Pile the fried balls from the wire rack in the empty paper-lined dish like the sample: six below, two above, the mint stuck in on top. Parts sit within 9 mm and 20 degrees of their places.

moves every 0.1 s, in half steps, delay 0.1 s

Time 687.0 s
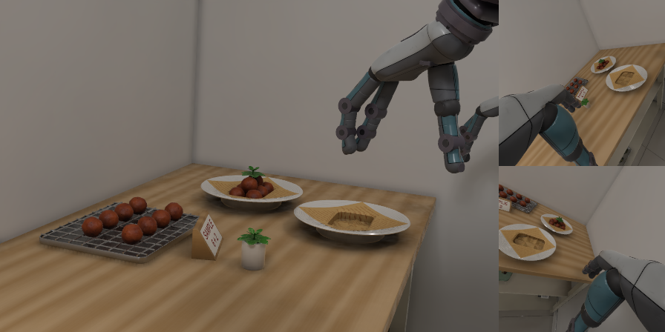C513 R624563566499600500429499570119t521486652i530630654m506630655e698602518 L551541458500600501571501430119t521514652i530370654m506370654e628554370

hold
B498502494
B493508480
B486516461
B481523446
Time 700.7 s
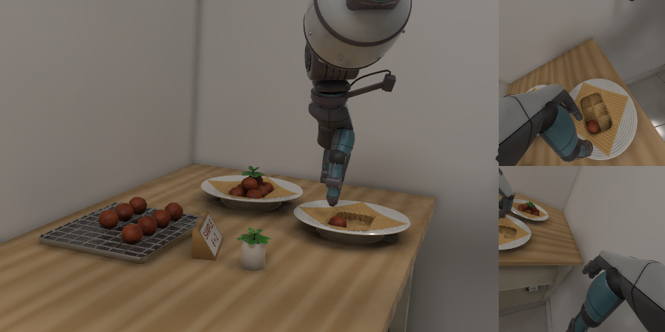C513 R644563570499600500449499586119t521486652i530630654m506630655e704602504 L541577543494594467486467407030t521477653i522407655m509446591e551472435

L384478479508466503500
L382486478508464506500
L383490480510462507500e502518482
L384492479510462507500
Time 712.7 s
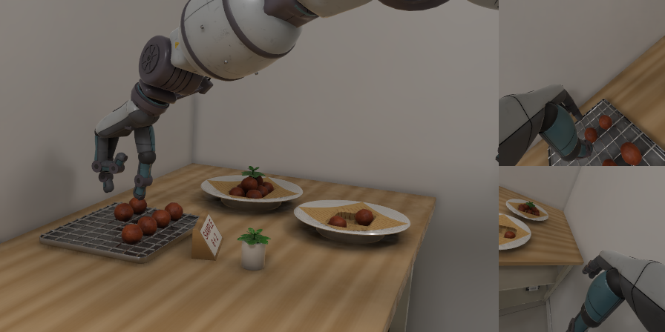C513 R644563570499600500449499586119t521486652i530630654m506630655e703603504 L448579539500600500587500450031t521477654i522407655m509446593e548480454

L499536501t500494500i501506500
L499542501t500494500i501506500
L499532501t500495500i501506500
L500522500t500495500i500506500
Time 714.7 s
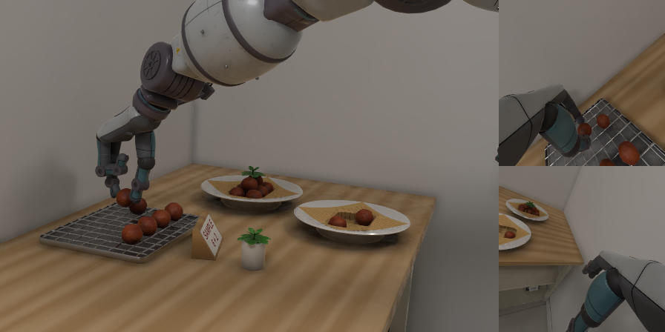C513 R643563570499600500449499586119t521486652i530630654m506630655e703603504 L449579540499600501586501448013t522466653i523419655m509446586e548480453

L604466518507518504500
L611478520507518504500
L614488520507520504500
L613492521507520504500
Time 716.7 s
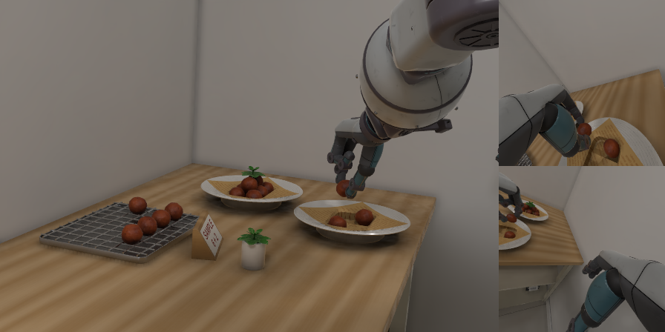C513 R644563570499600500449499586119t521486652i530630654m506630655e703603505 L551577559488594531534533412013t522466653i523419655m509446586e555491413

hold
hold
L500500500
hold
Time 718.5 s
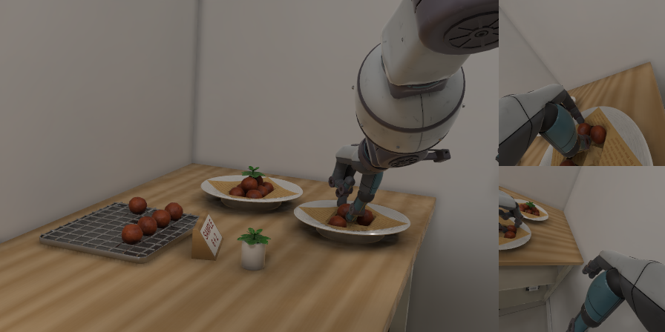C513 R644563570499600500449499586119t521486652i530630654m506630655e703603504 L551588559488594532532535412013t522466653i523419655m509446586e554492418

hold
L500498500t500501500i500499500
L500496500t500502500i500499500
L500490500t500506500i499495500
L500484500t500509500i499491500m500500503
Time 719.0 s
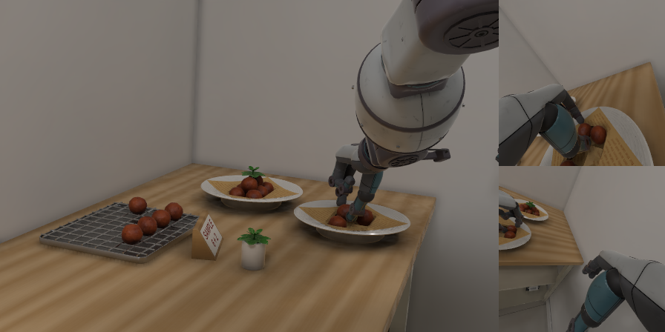C513 R644563570499600500449499586119t521486652i530630654m506630655e703603504 L551588559488594532532534412016t521468653i523417655m509446586e554492418

L500470500t500508500i499491500
L496460499i499494500
L475450497499496499500m500500504
L449448496496494499500
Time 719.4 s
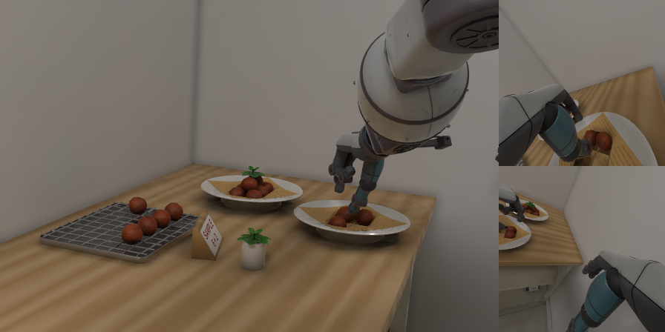C513 R644563570499600500449499586119t521486652i530630654m506630655e703603504 L551581559488594532532534412030t521476653i522408655m509446589e555492415

L419454495494492497500m499500503e506498483
L398468493493488496500e503492494
L388480491492484494500m500500501
L387484493492484494500
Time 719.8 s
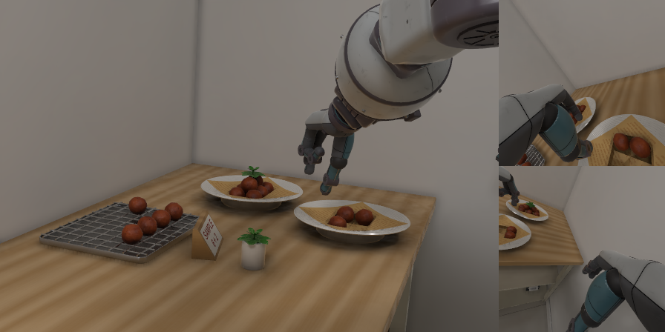C513 R644563570499600500449499586119t521486652i530630654m506630655e704602504 L533573557489595528539530413030t521477653i522407655m508446592e556491411

L388488491492484494500
L387492490490484496500
L386494491490484496500
L386498491489482494500
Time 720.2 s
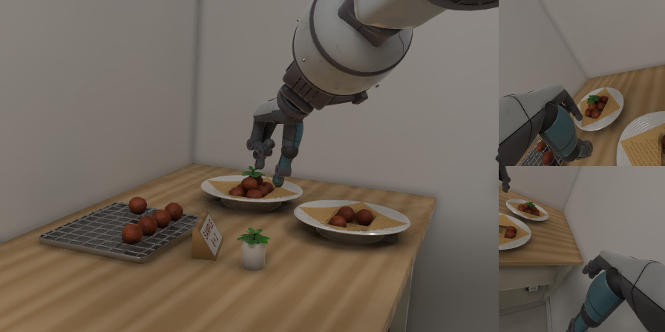C513 R644563570499600500449499586119t521486652i530630654m506630655e704602504 L510571555491597521550523416030t521477653i522407655m509446593e554481418

L387502490490482493500
L388502491490484496500
L386504491490484496500e492468583
L386506491490482496500e486508569
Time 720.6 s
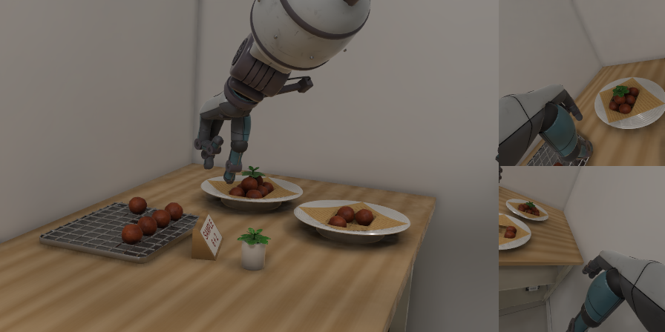C513 R644563570499600500449499586119t521486652i530630654m506630655e704602504 L487571554493599513560515421030t521477653i522407655m509446593e553466436

L384512490492482494500e484538555
L387516490492482494500
L400520491490484496500
L419524495490484496500
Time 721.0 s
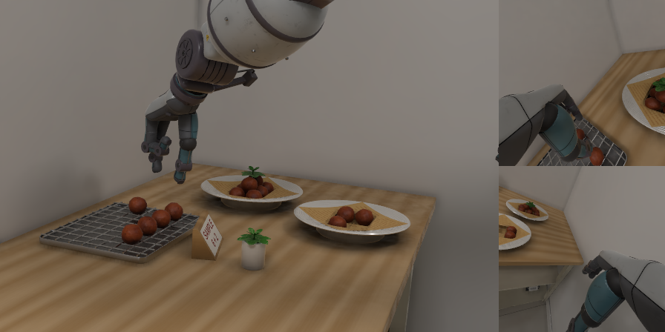C513 R643563570499600500449499586119t521486652i530630654m506630655e704602504 L463573551497600506570506429030t521477653i521407655m509446593e550472448

L445524498492486497500
L462524498494488497500
L479520498496492499500
L490514498497494500500
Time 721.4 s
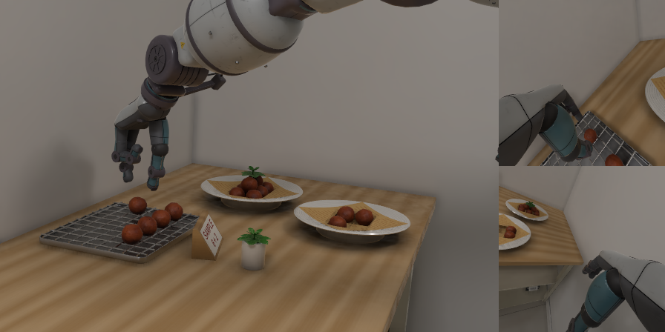C513 R644563570499600500449499586119t521486652i530630654m506630655e704602504 L452578551500600501576500435030t521477653i521407655m509446593e548479460

hold
hold
hold
L500520497t500497500i501505500
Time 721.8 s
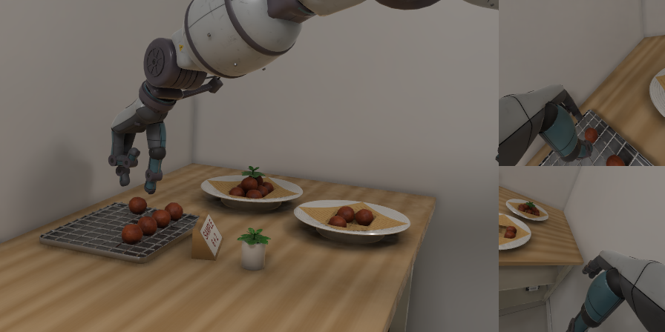C513 R644563570499600500449499586119t521486652i530630654m506630655e704602504 L452579551500600500577500436030t521477653i521407655m509446593e548480462

L500538497t500495500i501506500
L500542497i501506500
L500532500t500496500i500506500
L500522500t500496500i500506500
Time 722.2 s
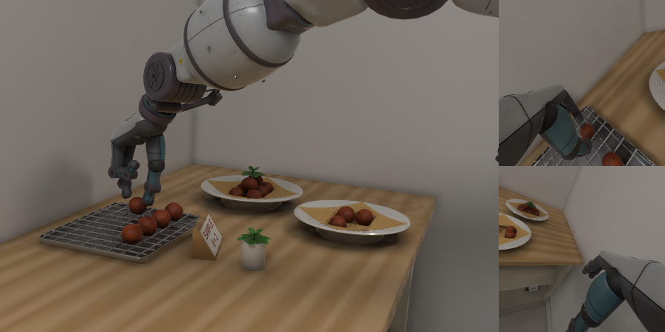C513 R643563570499600500449499586119t521486652i530630654m506630655e704602504 L452585550500600500577500436023t521473653i523413655m509446593e548483464

L501514499i501506500
L500506500t500496500i501506500
Lt500496500i500501500
Lt500496500
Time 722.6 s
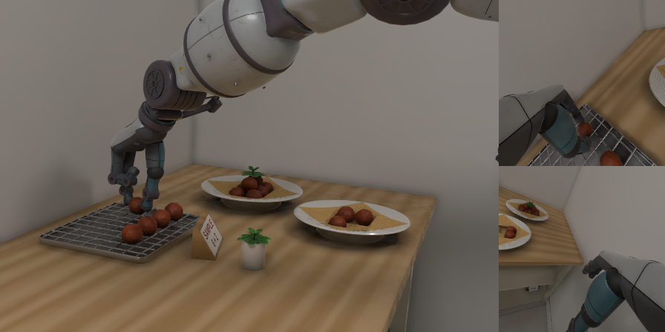C513 R644563570499600500449499586119t521486652i530630654m506630655e704602504 L452588550500600500577500436016t522469653i523418655m509446593e548484464

Lt500499500i500504499
Lt500498499i501507498m500500498
Lm500500496
Lt500497499i501506499
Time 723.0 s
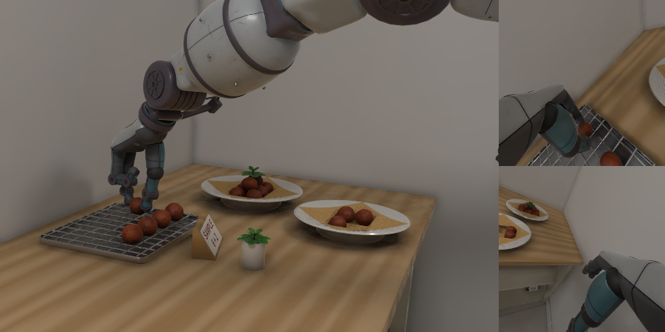C513 R644563570499600500449499586119t521486652i530630654m506630655e704602504 L452588550500600500577500436015t521468653i523420655m509446592e548485464

Li500504500m500500496
L500498500t500496500m500500497
L500486500m500500497
L503472500
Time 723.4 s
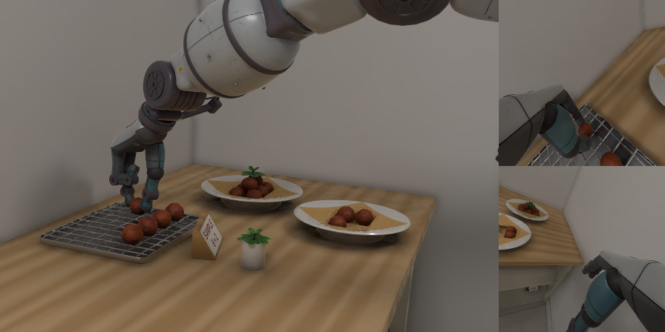C513 R644563570499600500449499586119t521486652i530630654m506630655e704602504 L452588550500600500577500436015t521468653i523421655m509446587e548485464

L510452502501502501500
L524440499503504503500
L557442498504504504500e507450435
L589456497506506506500e510458410
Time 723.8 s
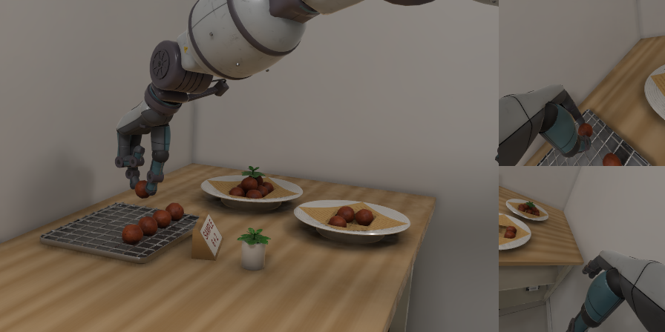C513 R643563570499600500449499586119t521486652i530630654m506630655e704602504 L455578550498600501576502435014t521468653i523421655m509446586e548478460

L610468499508508506500e513466404
L615478497508508506500e514480408
L616488499507508504500e514500411
L617494500507508504500
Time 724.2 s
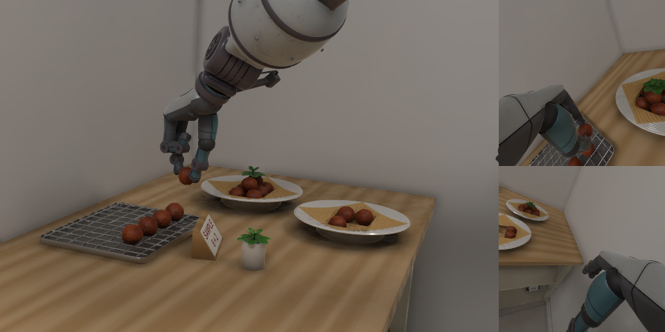C513 R644563570499600500449499586119t521486652i530630654m506630655e704602504 L477572550493600507572510432014t521468653i523421655m509446586e551471441

L617496500507508504500
L616498499508508506500
L616500499508510506500
L616502499508510506500
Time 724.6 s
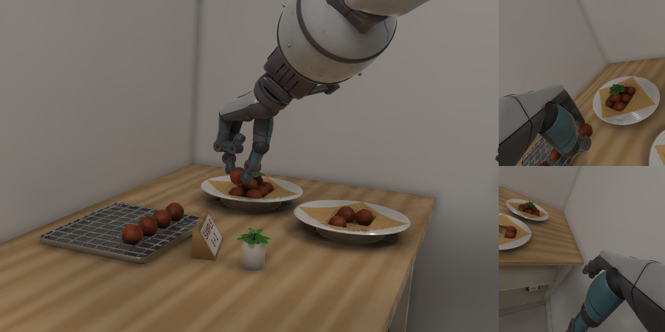C513 R644563570499600500449500586119t521486652i530630654m506630655e704602504 L501571550489599513568517428014t521468653i523421655m509446586e553478423

L616504499508508506500
L615508500507508504500
L615512500506508506500
L612514500507510507500
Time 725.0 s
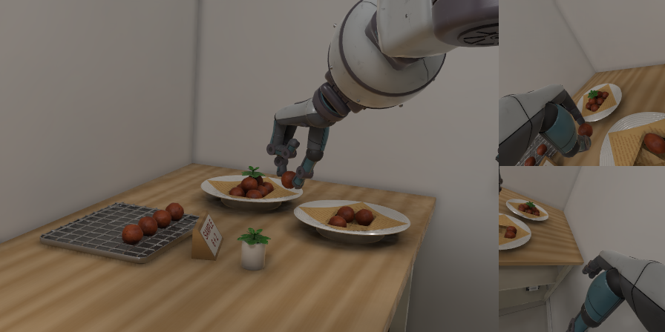C513 R644563570499600500449499586119t521486652i530630654m506630655e704602504 L525571550485597519562524426014t521468653i523421655m509446586e557491410

L600520500508510506500
L583522500508508506500
L561524499507508504500
L541524499506506503500
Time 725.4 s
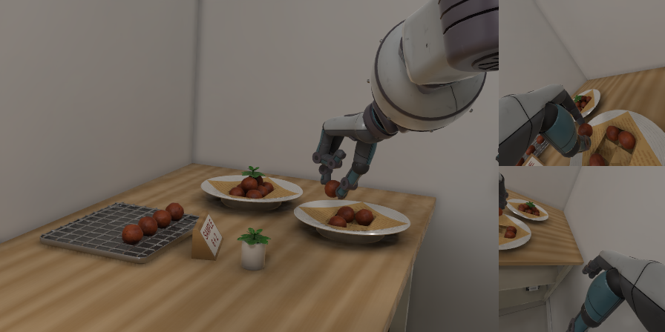C513 R644563570499600500449499586119t521486652i530630654m506630655e704602504 L544575550481595526556532424014t521468653i523421655m509446586e558496406

L521520499504504501500t501496499
L508512500
hold
L500502500
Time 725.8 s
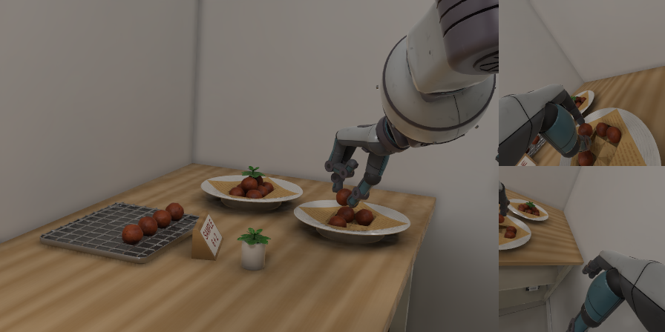C513 R644563570499600500449499586119t521486652i530630654m506630655e704602504 L549579550480594528554535423014t522467653i523421655m509446586e558496407

hold
hold
L499520501
L497538503
L497544503
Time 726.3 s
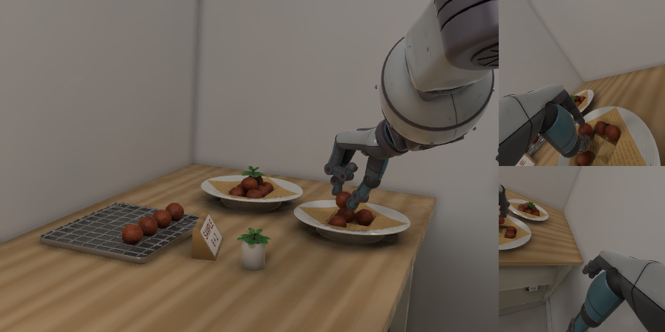C513 R644563570499600500449499586119t521486652i530630654m506630655e704602504 L548581550480594528554534423013t522467653i523421655m509446586e557495408

L499536501
L500524500
L500516500
L500508500
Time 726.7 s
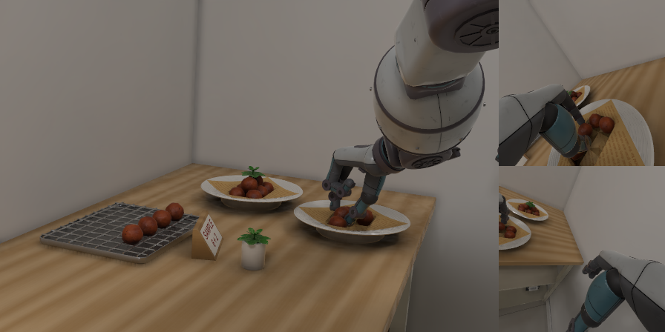C513 R643563570499600500449499586119t521486652i530630654m506630655e704602504 L548588551480594528554534423013t522467653i523421655m509446586e555491414

hold
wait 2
Lt500498500i500501500
L500502500t500501500i500501500
Li500499500
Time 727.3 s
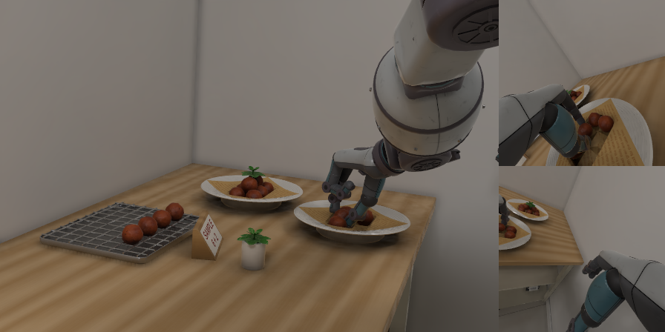C513 R644563570499600500449499586119t521486652i530630654m506630655e704602504 L548589551480594528554534423014t522467653i523421655m509446586e554491416

Lt500501500
L500500500t500501500i500499500
L500496500t500502500i500499500
L500490500t500506500i499495499
